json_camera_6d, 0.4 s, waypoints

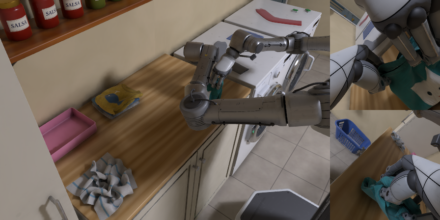R 253 -121 1346, -19 67 72, -63 48 -62, 3, tips 18 45 133, 28 63 135, 7 65 136, -11 60 132. L 170 -166 1397, -16 64 75, -63 52 -57, 2, tips 18 -46 132, 26 -65 136, 7 -64 136, -11 -57 132. Base. Camera 915, 0 -75 -67
{"right": {"position": [0.253, -0.121, 1.346], "rotation": [0.757, 0.565, -0.328, -0.625, 0.480, -0.615], "gripper": 0.003, "thumb": [0.018, 0.045, 0.133], "index": [0.028, 0.063, 0.135], "middle": [0.007, 0.065, 0.136], "ring": [-0.011, 0.060, 0.132]}, "left": {"position": [0.170, -0.166, 1.397], "rotation": [0.759, 0.565, -0.323, -0.632, 0.521, -0.574], "gripper": 0.002, "thumb": [0.018, -0.046, 0.132], "index": [0.026, -0.065, 0.136], "middle": [0.007, -0.064, 0.136], "ring": [-0.011, -0.057, 0.132]}, "base": [0.000, 0.000, 0.000]}

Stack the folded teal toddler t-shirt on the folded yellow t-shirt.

{"right": {"position": [0.243, -0.124, 1.325], "rotation": [0.751, 0.572, -0.329, -0.632, 0.482, -0.606], "gripper": 0.000, "thumb": [0.022, 0.078, 0.115], "index": [0.022, 0.043, 0.126], "middle": [0.006, 0.052, 0.130], "ring": [-0.011, 0.058, 0.132]}, "left": {"position": [0.159, -0.169, 1.376], "rotation": [0.759, 0.568, -0.318, -0.632, 0.526, -0.569], "gripper": 0.000, "thumb": [0.022, -0.077, 0.115], "index": [0.022, -0.041, 0.126], "middle": [0.006, -0.052, 0.130], "ring": [-0.011, -0.057, 0.132]}, "base": [0.000, 0.000, 0.000]}
